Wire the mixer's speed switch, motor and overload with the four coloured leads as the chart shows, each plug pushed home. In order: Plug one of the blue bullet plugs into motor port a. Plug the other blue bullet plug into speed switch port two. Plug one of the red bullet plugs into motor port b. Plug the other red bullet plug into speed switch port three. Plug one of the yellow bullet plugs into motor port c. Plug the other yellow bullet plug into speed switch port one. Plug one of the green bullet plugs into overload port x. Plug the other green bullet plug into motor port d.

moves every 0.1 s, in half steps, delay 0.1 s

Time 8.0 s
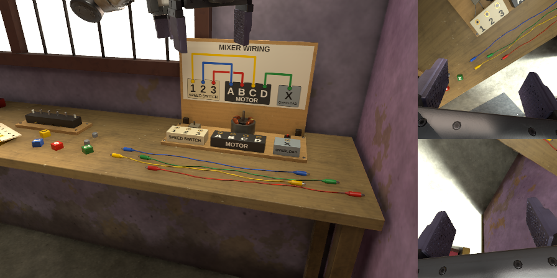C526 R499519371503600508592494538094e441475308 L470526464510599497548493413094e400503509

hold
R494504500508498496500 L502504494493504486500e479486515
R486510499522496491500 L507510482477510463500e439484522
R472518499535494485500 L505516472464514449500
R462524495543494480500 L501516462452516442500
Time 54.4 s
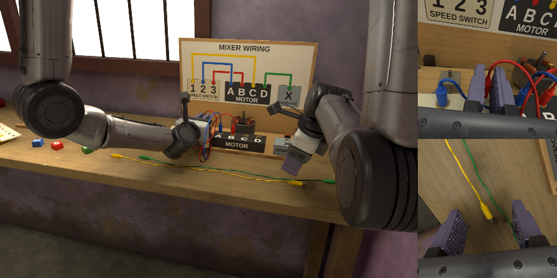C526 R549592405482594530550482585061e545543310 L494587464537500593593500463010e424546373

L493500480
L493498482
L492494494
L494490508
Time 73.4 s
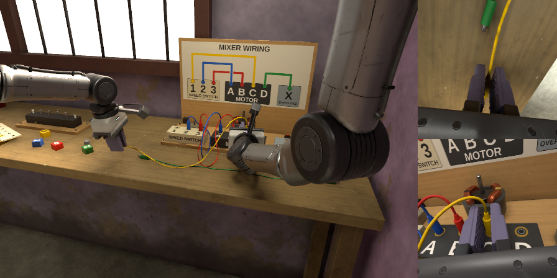C526 R525590455511500599599500489021e544549342 L435594436519596521487523404011e383524360

R500492488496498498500 L553434534538474451500
R499488474490496494500 L557438538538478447500
R500482458484496487500 L562444542534482445500
R502474446483498481500 L562452544530482443500
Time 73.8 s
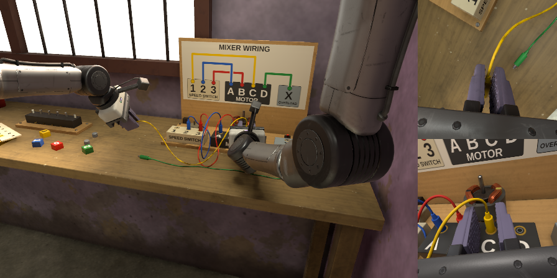C526 R525588451509505600600496492024e541548333 L447580444545573551518549415011e387523352

R510470438479498475500 L564458550526480441500
R522470435475496469500 L564466552524480441500
R538476435471492463500 L564480556518476441500
R550482442467486461500 L560492558512474440500
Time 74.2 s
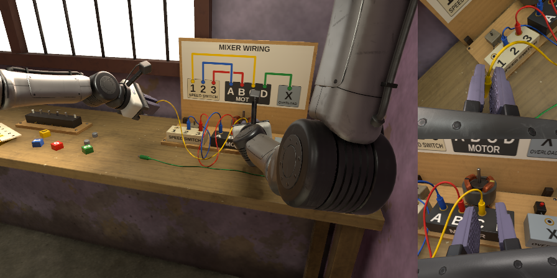C526 R529582437508520598597475497024e526542314 L461572455560537570552548430011e390529360

R558490446461478461500e431466467 L552510558504472446500
R562498448457474462536 L538528551498472452500e542540556
R566506450451474470500 L527538537496474458500e545534542
R568510450445474476500 L515542525495474464500
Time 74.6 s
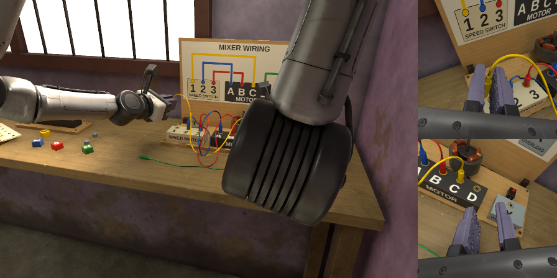C526 R542580425502547588584451524024e515537310 L471575467554513583580522445011e398537373

R568512454445474484500 L505540514497476472500
R570516457446472492500 L502534506499480478500
R570520459452470498500 L498528502503484482500
R567524462458468502500 L498518502505488486500
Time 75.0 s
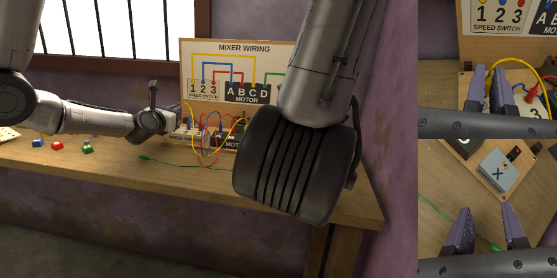C526 R557583415493578562570459559045e528542313 L472583469541504591591504459011e405541376

R559530468466466503500 L498510500502492492500
R551532474472466499500
R533532479476470495500
R519530487480476493500
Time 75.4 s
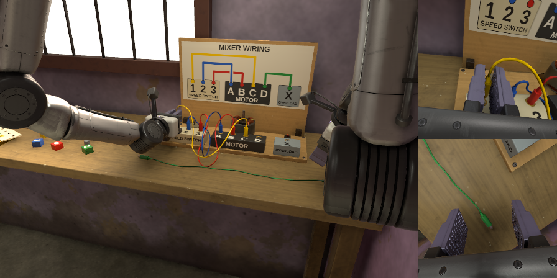C526 R569589408481591538552477582060e548545315 L472586469536500593593500464011e407542376

R506518494488486494500
R502506498
Re508500498
hold
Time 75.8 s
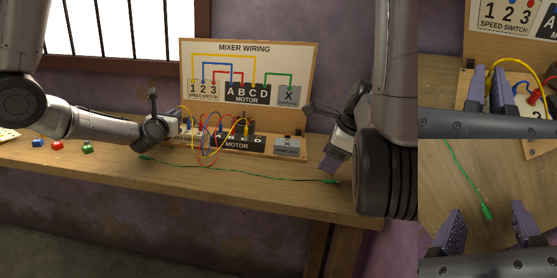C526 R571592407481594529544481588060e552545316 L472585469537500593593500463011e407542376

hold
L500504500
L500508500
L500510500
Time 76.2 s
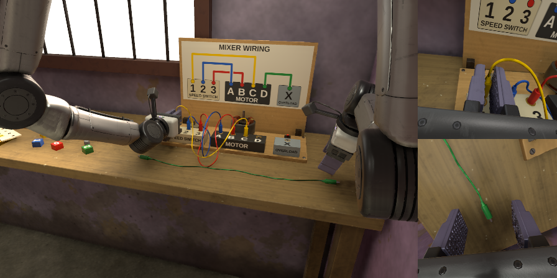C526 R571592407481594529544481588060e552545316 L472586469537500593593500463011e407542377

L500512500
L500512500
L500510500
hold
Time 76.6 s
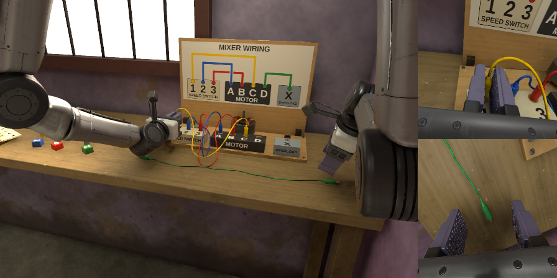C526 R571592407481594529544481588060e552545316 L472588469537500593593500463011e407542378

R500500500 L500506498
hold
hold
L498512498
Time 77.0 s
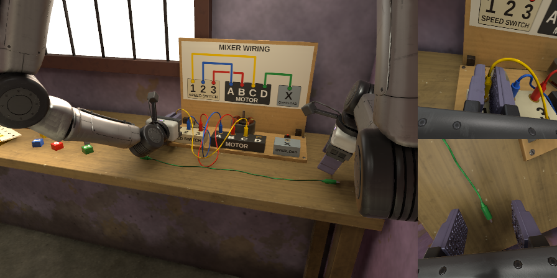C526 R571592407481594529544481588060e552545316 L472588469537499593593500463011e407542378

L498518496
L498520494496500502500
L498520494
L496520492
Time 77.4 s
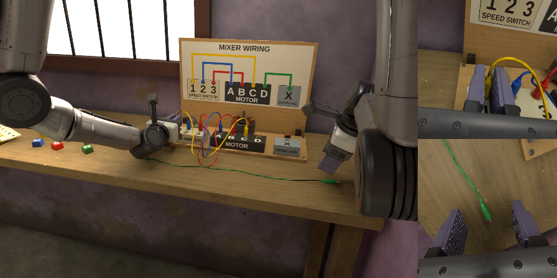C526 R571592407481594529544481588060e552545316 L472590469536499593593500464011e408543379

L496522492494500504500
hold
L496522492
hold
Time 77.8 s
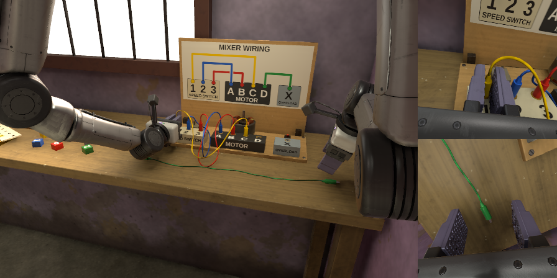C526 R571592407481594529544481588060e552545316 L472590469536499593593500464011e408543379

hold
R500508498490492494461 L498512494494502502500
R500518498483486485500 L500506498496502502500
R500522500479484483500 L500502500498500502500
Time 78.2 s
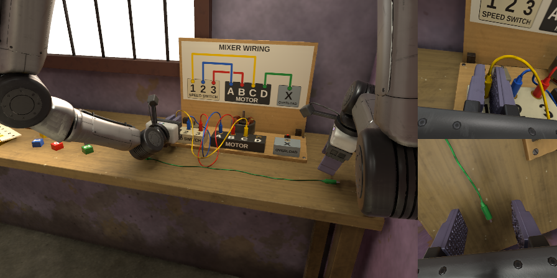C526 R571594407485596523538485591056e554545318 L472590469537499593593500463011e408543379

R500526496479482483500 L500498500
R504526498479482483500 L500498500500500500500
R502528496481484483500
R502526498484486487500
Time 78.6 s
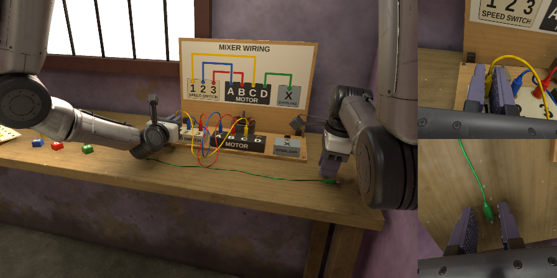C526 R571600407496600506525495597021e557546324 L472590469537500593593500463011e408543379

R502526498488490492500
R502524498494494496500
R498520500498498498500
R498518500
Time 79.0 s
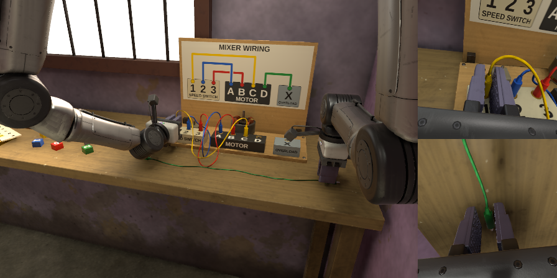C526 R571605406500600500520500598021e558547326 L472590469537500593593500463011e408543379

R500514502
R502510500
R500508500
hold
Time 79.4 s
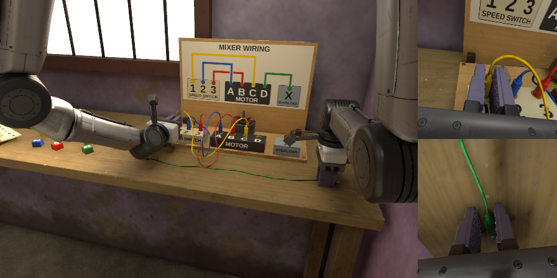C526 R571608406500600500520500598021e558547327 L472590469537500593593500463011e408543379

R500502500500500500479
hold
hold
hold
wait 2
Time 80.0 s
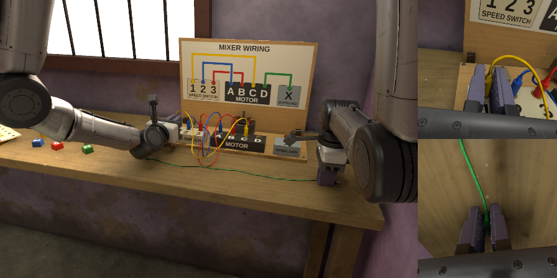C526 R571608406500600500520500598011e558547327 L472590469537500593593500463011e408543379

hold
hold
L500500500
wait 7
R498486502508510502500 L500500500500500500513
R496468506520520503500
R491448514534530499500
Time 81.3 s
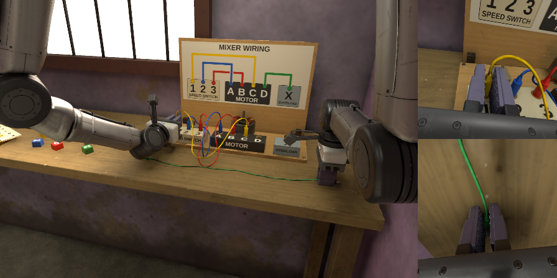C526 R571605407499600504525496597011e556547324 L472590469537500593593500463011e408543379

R489436522544538496500
R485430527550540492500
R481430533554538492500
R477434539558534496500e421484469 L496496492498504506500
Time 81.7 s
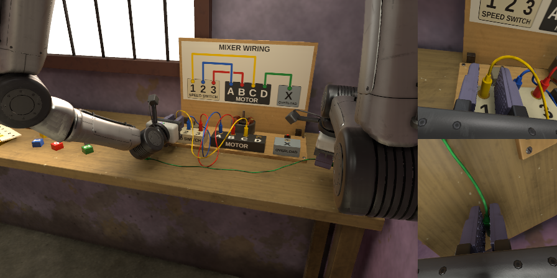C526 R568591412508593537549464580011e540544315 L472590469537499593593500463024e408543379

R476438545560530500500e427482475 L495492484494508512500
R472444549562524506500e440484486 L491488474491512520500
R472448555564518512500 L489484466491518526500
R472456563563510522500 L490480458491522532500
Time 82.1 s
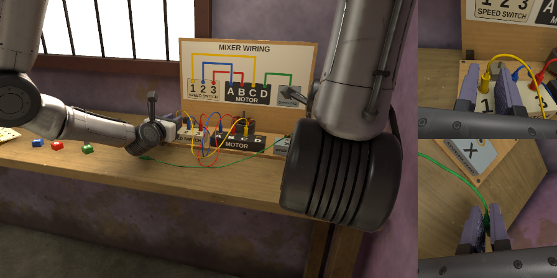C526 R563578422517568571564437545011e527541312 L470588465543509590590508457024e402539373

R471466569561506528500 L486478453489526538500
R475480571557502536500 L486478453487530540500
R477496571550500542500 L484480453486532542500
R488514564542502550500 L484482451484534543500
